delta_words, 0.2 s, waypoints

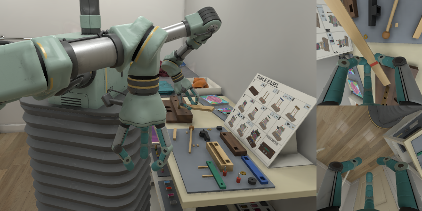R -26 293 491, 0 100 0, 87 0 49, 42, tips 0 -29 147, 25 15 146, -25 15 146. L 182 446 1286, 50 87 -3, -75 41 -52, 15, tips 0 22 146, 7 -10 142, -7 -10 142. Base. Camera 571, 1 33 94, 100 -2 0

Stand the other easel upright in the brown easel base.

R away 1 tipaway 0 close 1t500500500i500499500m501499500 L left 48 up 14 away 61 tipnear 7 ccw 9 tipright 15 close 15t500485493i494510495m505509495 B500500500
